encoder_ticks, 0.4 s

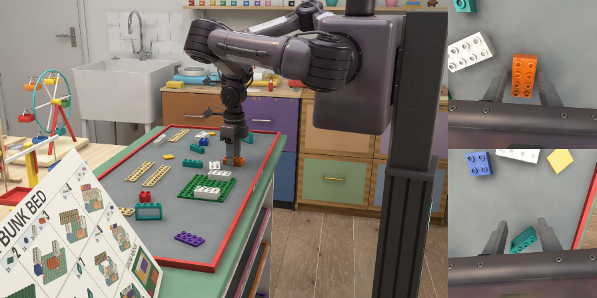R joints 110 41 -125 86 -69 16 -66, 544 -279 84, 0 0 -100, 33 -94 0, 44. L joints 98 0 -114 90 -67 8 2, 422 -55 27, 0 0 -100, 4 -100 0, 44. Torso joints 686. Base. Camera -184 1219 530, 43 -85 -32, -89 -45 0
3301,2514,625,3024,1259,2233,1296,44,3165,2050,756,3068,1291,2141,2070,44,686,0,0,2048

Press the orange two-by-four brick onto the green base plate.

3301,2514,625,3024,1259,2233,1296,44,3165,2049,756,3066,1291,2142,2069,22,686,0,0,2048
